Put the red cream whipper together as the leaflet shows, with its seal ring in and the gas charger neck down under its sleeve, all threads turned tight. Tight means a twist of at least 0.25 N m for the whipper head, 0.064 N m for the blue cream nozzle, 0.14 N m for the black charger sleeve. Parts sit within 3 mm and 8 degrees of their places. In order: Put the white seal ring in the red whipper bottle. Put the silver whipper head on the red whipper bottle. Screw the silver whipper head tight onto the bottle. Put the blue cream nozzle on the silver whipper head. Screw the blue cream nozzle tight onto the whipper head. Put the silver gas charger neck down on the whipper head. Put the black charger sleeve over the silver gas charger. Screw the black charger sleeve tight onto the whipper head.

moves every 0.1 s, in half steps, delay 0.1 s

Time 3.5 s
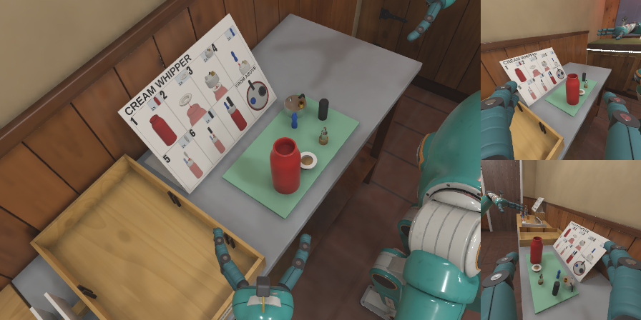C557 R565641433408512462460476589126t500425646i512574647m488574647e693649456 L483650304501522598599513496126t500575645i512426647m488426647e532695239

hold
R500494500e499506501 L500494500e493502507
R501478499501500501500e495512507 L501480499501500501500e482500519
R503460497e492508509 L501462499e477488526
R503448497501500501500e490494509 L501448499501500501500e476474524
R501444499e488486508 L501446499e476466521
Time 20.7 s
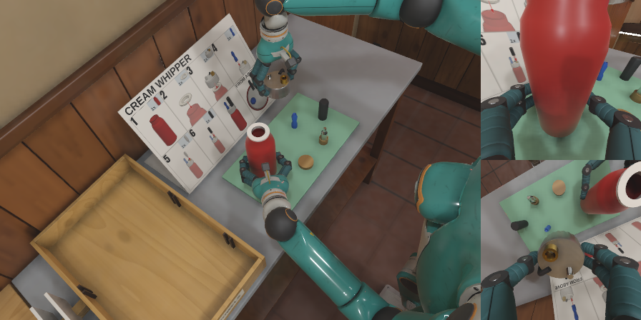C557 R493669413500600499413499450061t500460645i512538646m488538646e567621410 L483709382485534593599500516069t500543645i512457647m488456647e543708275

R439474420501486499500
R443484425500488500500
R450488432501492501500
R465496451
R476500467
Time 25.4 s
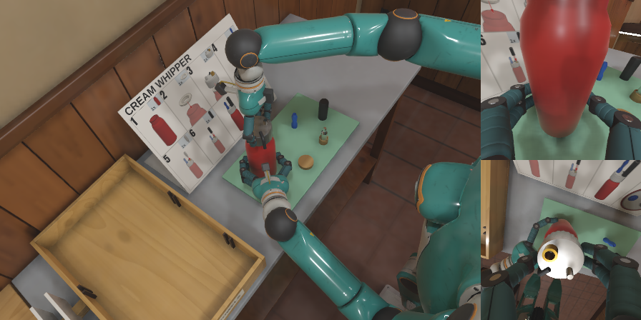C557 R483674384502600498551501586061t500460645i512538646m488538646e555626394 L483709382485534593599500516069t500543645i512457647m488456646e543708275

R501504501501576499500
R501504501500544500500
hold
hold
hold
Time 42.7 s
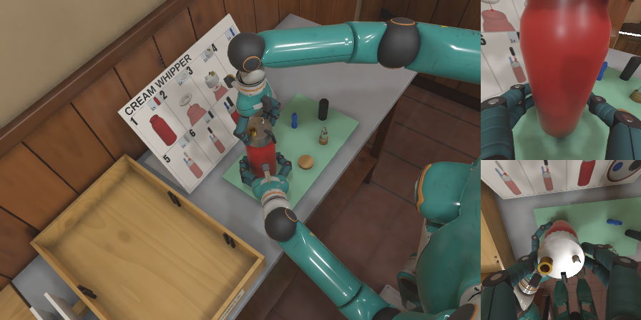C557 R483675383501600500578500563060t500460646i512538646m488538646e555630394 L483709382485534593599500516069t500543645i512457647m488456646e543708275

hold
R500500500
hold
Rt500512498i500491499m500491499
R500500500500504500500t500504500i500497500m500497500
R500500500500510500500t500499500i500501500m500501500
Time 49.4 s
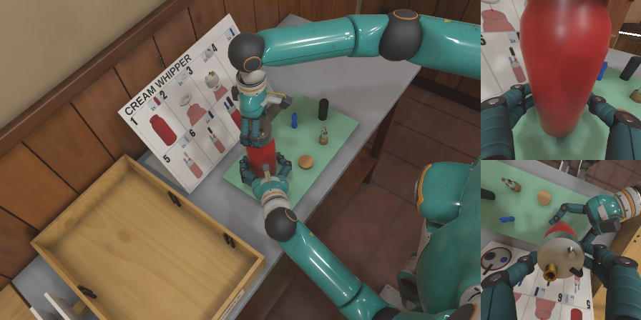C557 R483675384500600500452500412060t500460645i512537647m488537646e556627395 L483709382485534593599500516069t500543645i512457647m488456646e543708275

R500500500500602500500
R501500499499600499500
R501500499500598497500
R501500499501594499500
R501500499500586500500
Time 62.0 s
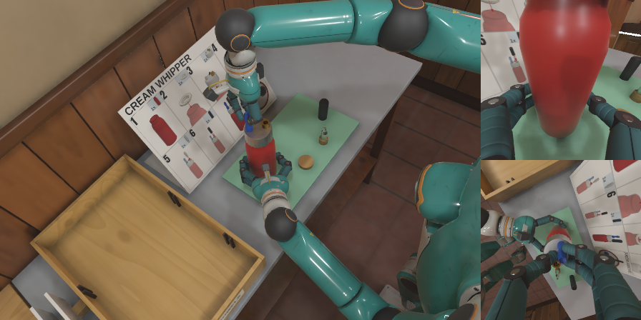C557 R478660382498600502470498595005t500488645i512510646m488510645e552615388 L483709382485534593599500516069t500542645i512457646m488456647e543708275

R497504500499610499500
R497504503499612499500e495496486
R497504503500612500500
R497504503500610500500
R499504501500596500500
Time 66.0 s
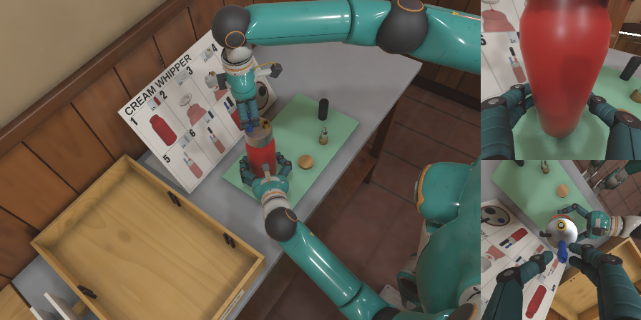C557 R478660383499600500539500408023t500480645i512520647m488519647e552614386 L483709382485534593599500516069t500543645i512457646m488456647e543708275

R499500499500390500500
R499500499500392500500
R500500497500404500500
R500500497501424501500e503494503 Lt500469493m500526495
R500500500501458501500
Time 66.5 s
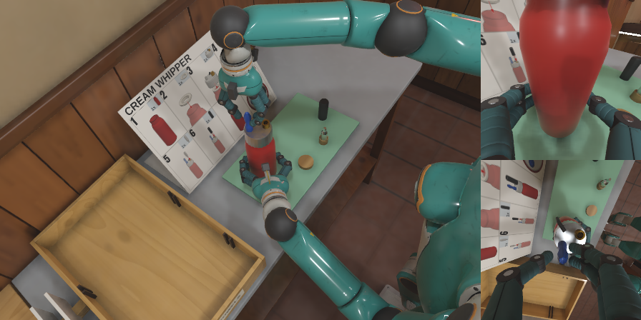C557 R478660382500600499597500477023t500480645i512520647m488519647e551614386 L483709382485534593599500516069t500543645i512457646m488456647e543708275

R500500500500486500500
hold
hold
Rt500503500i500495499m500496500
Rt500504500i500494499m500495500
Ri500494500m500495500
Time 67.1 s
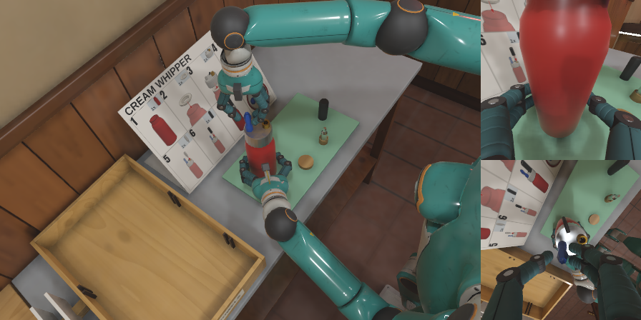C557 R478660383500600500599500489019t500481645i512518647m488518647e551614385 L483709382485534593599500516069t500543645i512457646m488456646e543708275

Rt500504500i500495500m500495500
Rt500504500i500495500m500495500
Rt500504501i500495500m500495500
Rt500504501i500499500m500494500
Rt500504498i500496498m500496498
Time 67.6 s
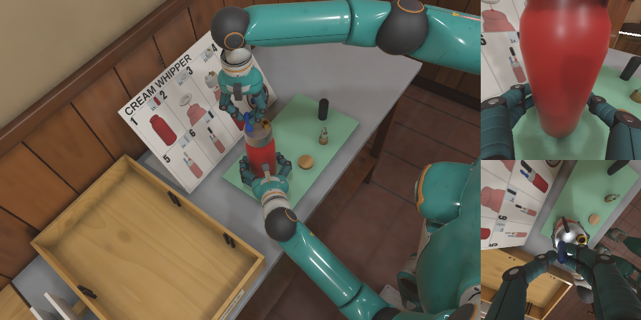C557 R478660383500600500599500489008t500486646i512512647m488512648e551614385 L483709382485534593599500516069t500543645i512457646m488456646e543708275

Rt500509495i500492496m500493496
Rt500510494i500490495m500491495
R500500500500504500500t500508496i500493497m500493497
R500498500500524500500t500508497i500493498m500493498
R501498501500550500500
R501498501500578500500
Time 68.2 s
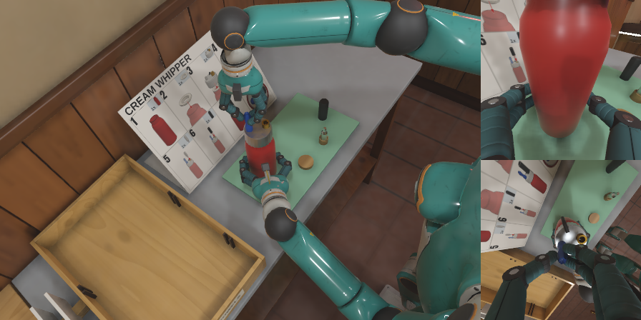C557 R478660383500600500597500477006t500487645i512511646m488511646e551614386 L483709382485534593599500516069t500543645i512457646m488456646e543708275

R501498501500600500500
R501500501500606500500t500510496i500492497m500492497
R501500501499608499500t500512495i500491496m500491496
R501500501499608499500t500513494i500490496m500490496e501494501
R503500500500608500500
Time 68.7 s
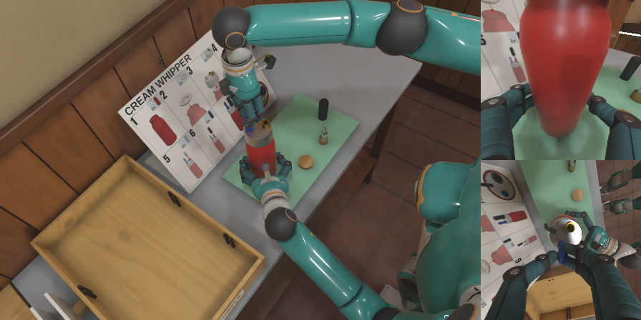C557 R478660383500600499540499408006t500487645i512510646m488510646e552614386 L483709382485534593599500516069t500543645i512457646m488456646e543708275

R503498500500610500500
R503498500499608499500
R501498499499608499500
R501498499500610497500
R501498499500610497500
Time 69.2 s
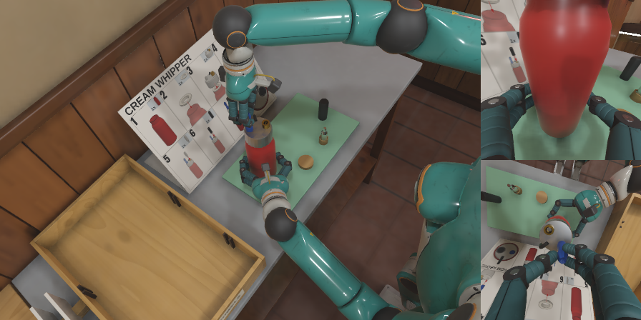C557 R478660383500600499444499417005t500487645i512510646m488510646e552615387 L483709382485534593599500516069t500543645i512457646m488456646e543708275

R500498497500608500500e503496503
R500500497500608500500
R500498497500608500500
R500498497499610499500
R500498497499608499500
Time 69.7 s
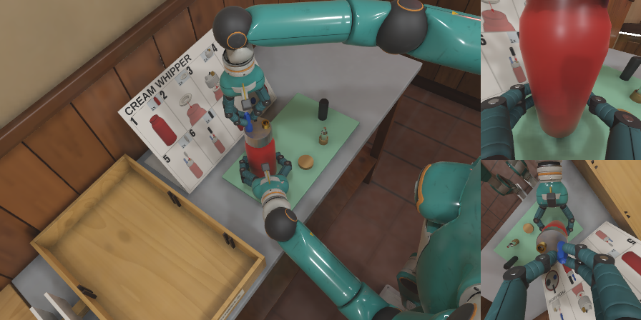C557 R479660382500600499400500504005t500487645i512510646m488510646e552615387 L483709382485534593599500516069t500543645i512457646m488456646e543708275

R499500499500608500500e500496500
R499500499500610500500
R499498499499610499500
R499498499499608499500
R497500500501608499500
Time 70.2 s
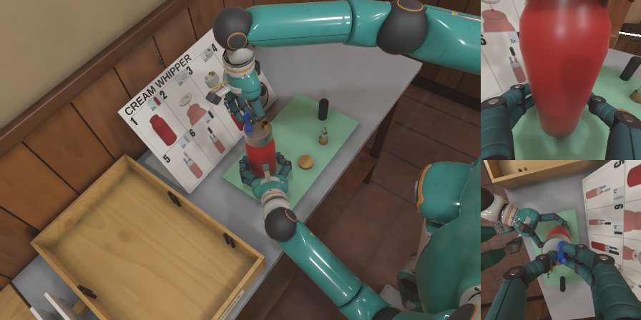C557 R478660382500600499450501587005t500487645i512510646m488510646e552616387 L483709382485534593599500516069t500543645i512457646m488456646e543708275

R497500500501608499500
R499498499499608499500e499494499
R497498500499608499500
R499498501500608500500
R499498501500606500500
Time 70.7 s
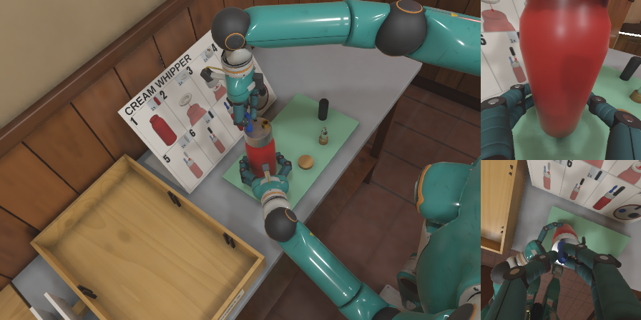C557 R478660382500600499547501588005t500487645i512510646m488510646e551615386 L483709382485534593599500516069t500542645i512457646m488456646e543708275

R500498503500592500500
R500498500500574500500
R500498500500544500500
hold
hold
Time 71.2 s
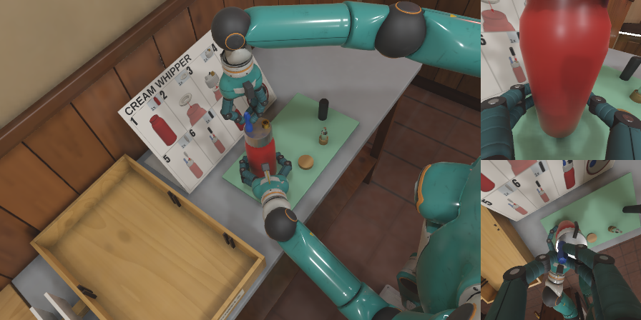C557 R478660382499600499591501542005t500487645i512510646m488510646e551616386 L483709382485534593599500516069t500543645i512457646m488456646e543708275

hold
hold
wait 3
R500496500500504500500t500507497i500495498m500495498
R500496500500510500500t500500499i500499500m500499500
Rt500498500i500501500m500501500
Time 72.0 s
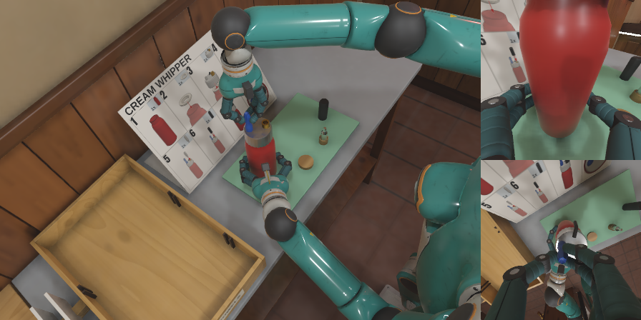C557 R478660382500600499592501539007t500487645i512511647m488511647e551616386 L483709382485534593599500516069t500543645i512457646m488456646e543708275

R499498499500498500500t500498500i500503500m500503500
R500498500500474500500t500497500i500504500m500504500
R501498499500448500500t500495500i500507499m500507499
R501500499500422500500i500507499m500507499e503494503
R501502499500402500500i500505500
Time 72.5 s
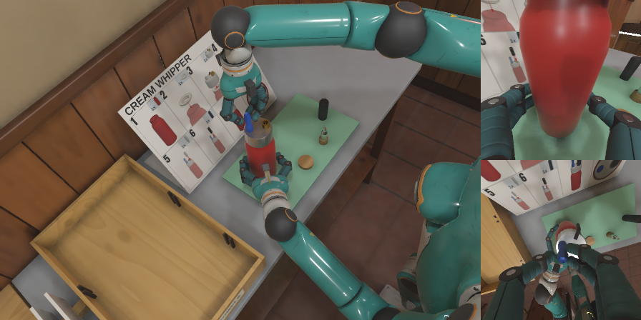C557 R478660382500600499573501568019t500481645i512518646m488518646e551615386 L483709382485534593599500516069t500543645i512457646m488456646e543708275

R501500499500392500500t500498500i500502500m500502500
R503500500500390500500
R503500500500392503500
R503500500500390503500
R501500501500390500500e503494500
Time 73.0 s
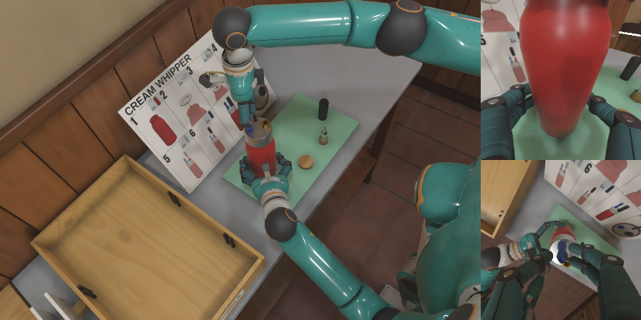C557 R478660382499600499481501598023t500479645i512520646m488520646e552616387 L483709382485534593599500516069t500543645i512457646m488456646e543708275

R501500501500390500500
R500498500501390501500
R501502501500390500500
R501500501500390500500
R501500501500392500500
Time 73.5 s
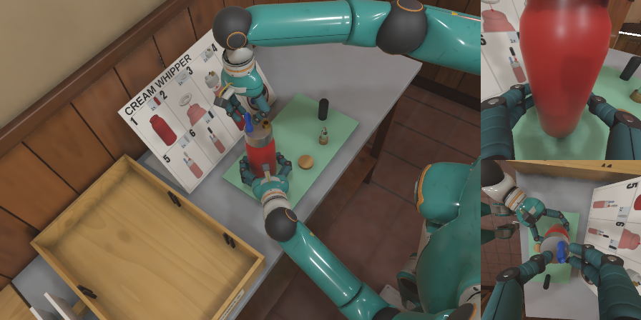C557 R478660382500600499406500535023t500479645i512520646m488520646e552615387 L483709382485534593599500516069t500543645i512457646m488456646e543708275

R500500503500392503500e503494503
R500500503500390503500
R500498503501390501500
R500502500500390500500
R499500499500390500500
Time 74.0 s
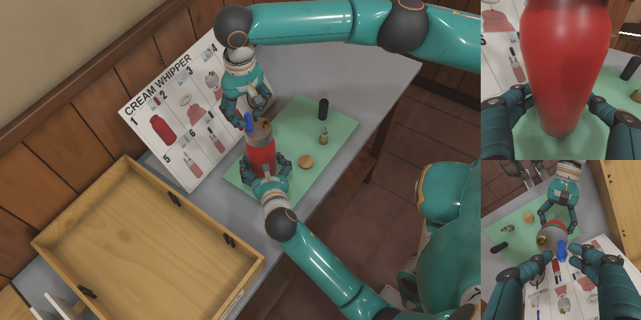C557 R478660383499600499421499439023t500479645i512520646m488520646e552615387 L483709382485534593599500516069t500543645i512457646m488456646e543708275

R499500501500388500500
R499500501501390501500
R497498500501392501500e500492500
R497500500501390501500
R499500501500390500500
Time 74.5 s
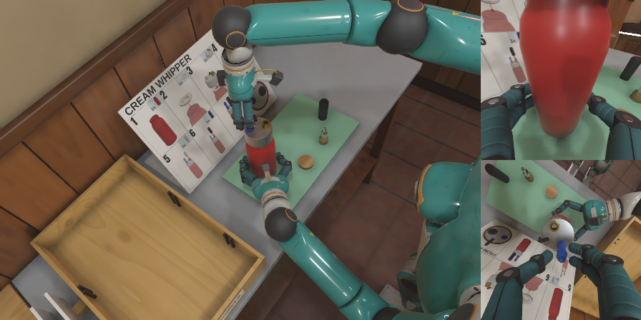C557 R478660383500600499511499401023t500479645i512520646m488520646e552614387 L483709382485534593599500516069t500543645i512457646m488456646e543708275

R499498501500390500500
R499498499500388503500
R499500496500388503500
R499502499500392500500
R499500499500408500500e499494493
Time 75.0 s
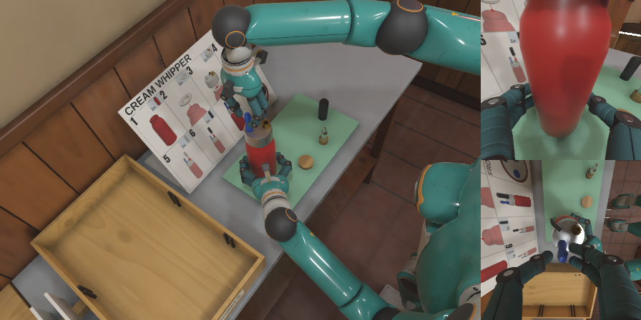C557 R478660383500600499590500457023t500479645i512520646m488520646e551615386 L483709382485534593599500516069t500543645i512457646m488456646e543708275

R499500499501426501500
R500500500501458501500
R501502499500486500500
hold
hold
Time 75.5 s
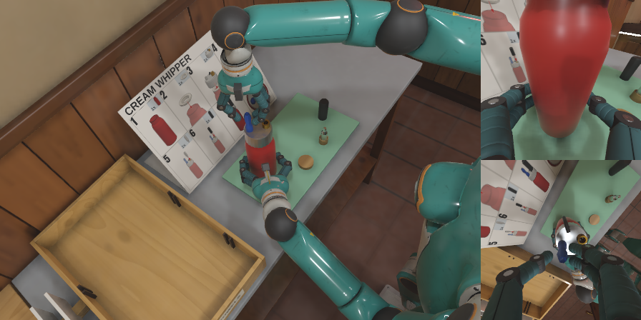C557 R478660382500600499600500491023t500479645i512520646m488520646e551614386 L483709382485534593599500516069t500543645i512457646m488456646e543708275

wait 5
R499502501t500504500i500496500m500496500
hold
R500502500m500496500
Rt500504500i500496500m500496500
Ri500496500m500496500
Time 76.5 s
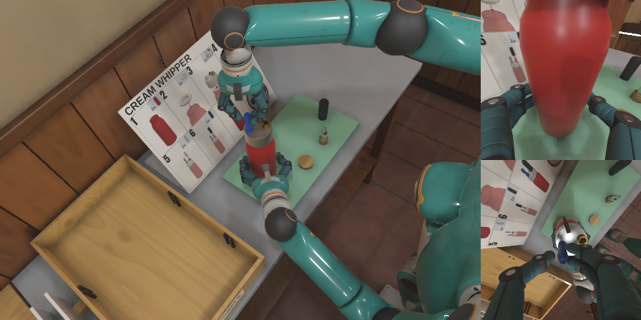C557 R478660383500600499600500490015t500483645i512516646m488516646e551614386 L483709382485534593599500516069t500543645i512457646m488456646e543708275

Rt500504500i500496500m500496500
Rt500504500i500496500m500496500
Rt500499500i500496500m500501500
Rt500502499i500498499m500498499
R500500500500504500500t500507497i500495498m500494498
R500500500500524500500t500510496i500494497m500492497
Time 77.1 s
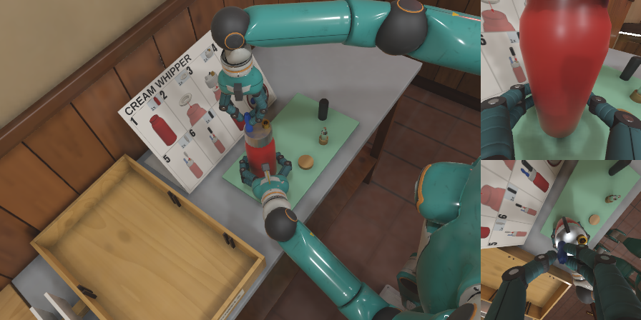C557 R478660383500600499599500489008t500487645i512512646m488513646e551614386 L483709382485534593599500516069t500543645i512457646m488456646e543708275

R500500500499550499500
R501500501499578499500i500494498
R501500501501598499500
R501500501501606499500t500509496i500493497m500492497
R500500500500608500500t500511496i500492497m500491497e500494500
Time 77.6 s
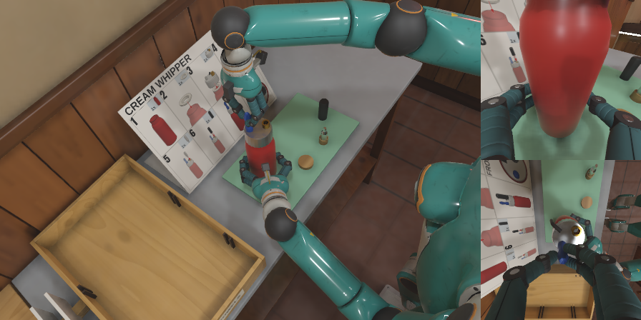C557 R478661383500600499567500425006t500488645i512511646m488512646e551615386 L483709382485534593599500516069t500543645i512457646m488456646e543708275

R501500501500608500500t500512495i500491496m500490496
R503500500499610499500
R503500500499608499500i500490496
R501500499501610499500
R501500499501608499500
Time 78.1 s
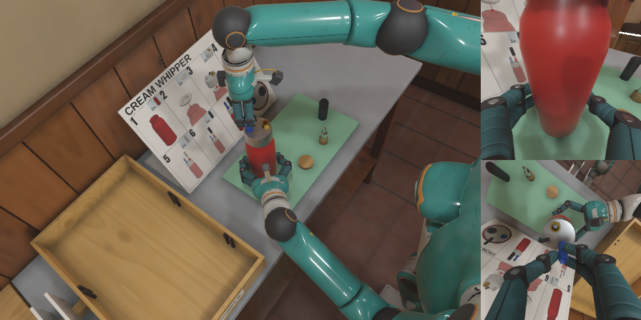C557 R478661383500600500472500404005t500488645i512511646m488511646e552615386 L483709382485534593599500516069t500543645i512457646m488456646e543708275

R501500499499608499500e501496504
R501500499499608499500
R501500499500610500500
R500500497500610500500
R500500500500608500500
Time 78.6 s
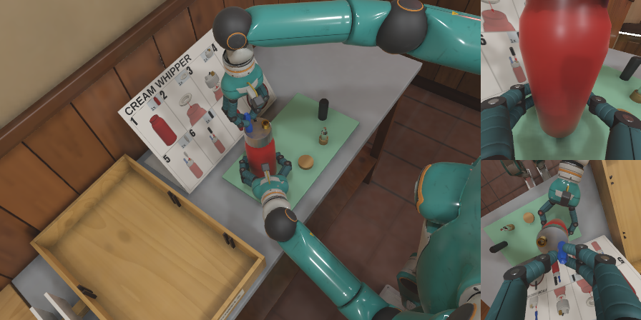C557 R479661383500600499404500472005t500488645i512511646m488511646e552615388 L483709382485534593599500516069t500543645i512457646m488456646e543708275

R500500497500608500500
R499500499500608497500e499496493
R499500499500610497500
R499500499500608500500
R499500499500608500500
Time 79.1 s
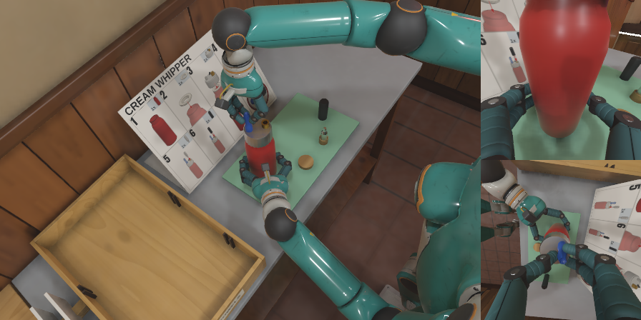C557 R478661382500600499425501566005t500488645i512511646m488511646e552615387 L483709382485534593599500516069t500543645i512457646m488456646e543708275

R499500501500610500500
R497500500500608500500e499496496
R497500500500608500500
R497500500501610499500
R499500499500610497500
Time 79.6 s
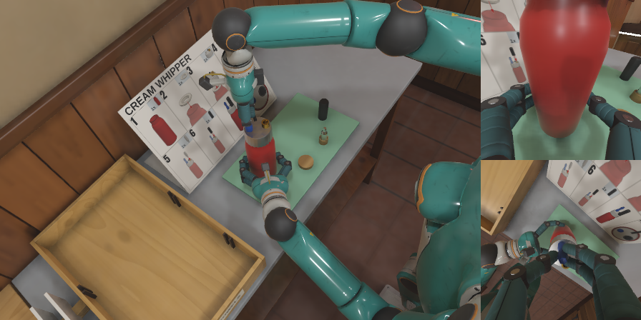C557 R478661382500600499517501599005t500488645i512511646m488511646e551615386 L483709382485534593599500516069t500543645i512457646m488456646e543708275

R500500500499608499500
R499500501500606500500
R499500501500592500500e501494501
R499500501500574500500
R499498501500544500500
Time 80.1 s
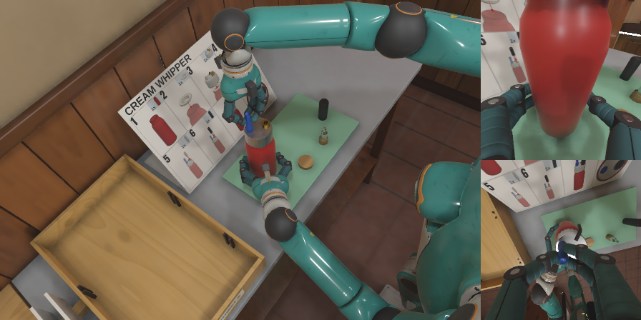C557 R478661382500600499587501549005t500488645i512511646m488511646e551615385 L483709382485534593599500516069t500543645i512457646m488456646e543708275

R500500500
hold
hold
R500500500500504500500t500506497i500495498m500495498
R500500500501508499500t500501500i500499500m500499500
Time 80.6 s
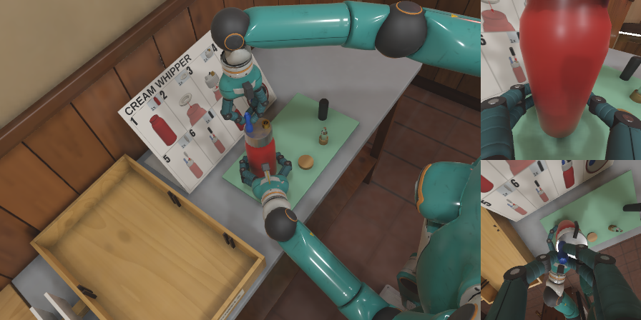C557 R478661382500600499591501542006t500488645i512511646m488511646e551615385 L483709382485534593599500516069t500543645i512457646m488456646e543708275

R500500500500506500500t500499500i500502500m500502500
R500500500500498500500t500497500i500503500m500503500
R500500500500476500500t500496500i500504500m500504500
R501500499500450500500t500494500i500506500m500506500
R501500499500422500500i500506500m500506500
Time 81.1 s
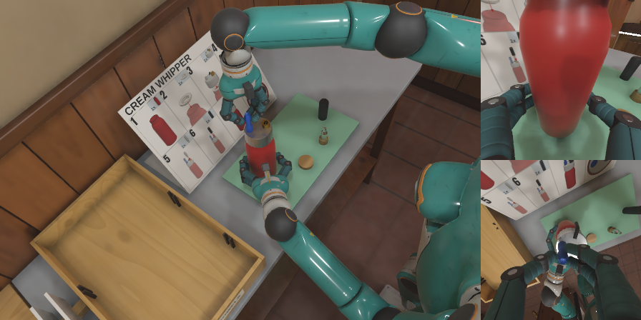C557 R478661382500600499583500556015t500483645i512515646m488516646e551615385 L483709382485534593599500516069t500543645i512457646m488456646e543708275

R500500500500404500500m500503500
R501500499499394501500t500498500
R501500499500394503500
R503500500500394503500
R503500500500392500500e501494504
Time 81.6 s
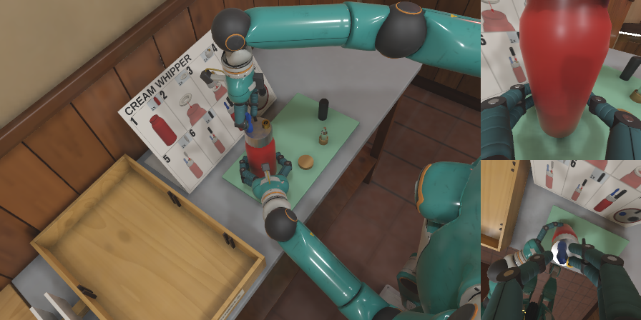C557 R478661382500600499503501600022t500479645i512520646m488519646e551616386 L483709382485534593599500516069t500543645i512457646m488456646e543708275

R501500501500394500500
R500498500500394500500
R503498500500394500500
R501500501499392501500
R500502503499394501500
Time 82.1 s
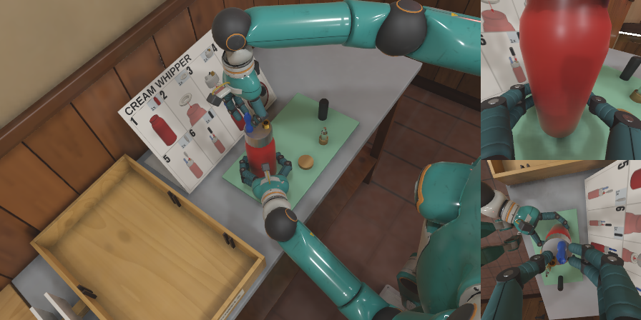C557 R479661382500600499418501557023t500479645i512520646m488519646e552616387 L483709382485534593599500516069t500543645i512457646m488456646e543708275

R501500501501396501500
R500500500501408501500e503494503
R500500503500426500500
R500500503500458500500
R501500499
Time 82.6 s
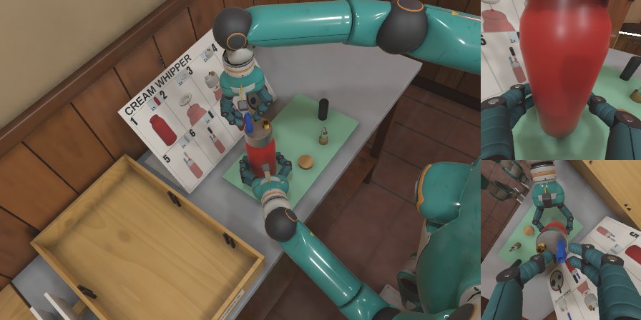C557 R478661383500600500401500488023t500479645i512520646m488519646e552615387 L483709382485534593599500516069t500543645i512457646m488456646e543708275

hold
R500500500
hold
Rt500503500i500497500m500497500
Rt500504500i500496500m500496500
hold
Rt500504500i500496500m500496500
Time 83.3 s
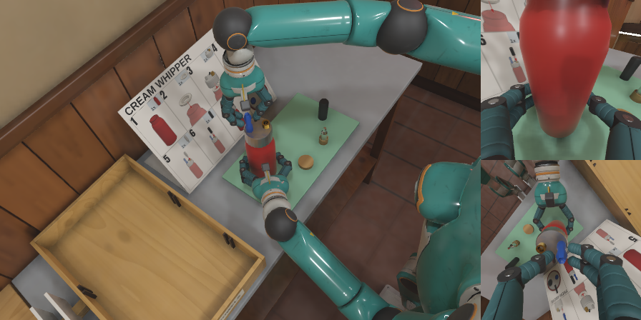C557 R479661383500600500401500487017t500482645i512517646m488517646e552615387 L483709382485534593599500516069t500543645i512457646m488456646e543708275

Rt500504500i500496500m500496500
Rt500504500i500496500m500496500
Rt500499500i500496500m500496500
Ri500496500m500496500
Ri500496500m500496500
Rt500504499i500498499m500498499
Rt500511496i500494497m500494497
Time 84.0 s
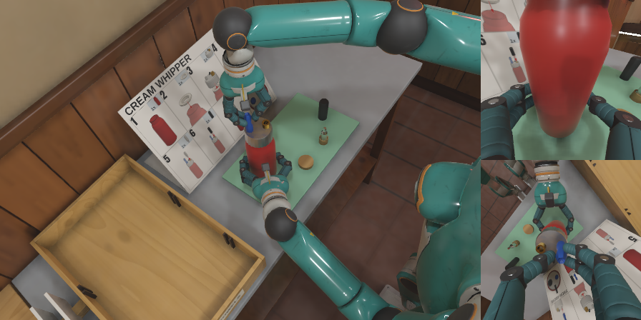C557 R478661383500600500401500487008t500485645i512511646m488510646e552615387 L483709382485534593599500516069t500543645i512457646m488456646e543708275

Rt500516493i500490495m500490495
R500500500500504500500t500516493i500488495m500488495
R500498500500524500500
R500498500500550500500
R499500499499576499500
R499500499499596499500
